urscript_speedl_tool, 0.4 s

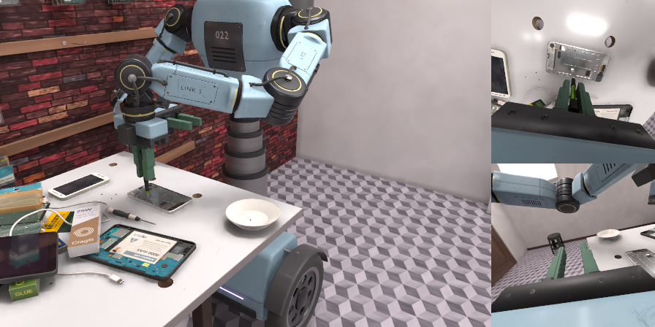R -137 308 980, 84 0 -54, -54 1 -84, 28. L -213 352 776, 0 100 1, 80 1 -60, 14. Camera 427, 0 39 92, 100 0 0

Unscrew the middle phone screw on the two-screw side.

speedl(in_tool([0.000, 0.000, 0.000, 0.00, 0.00, 0.00]), a=5) # right
rq_move(189) # right
speedl(in_tool([-0.004, -0.002, 0.001, 0.00, -0.01, -1.80]), a=5) # left
rq_move(255) # left
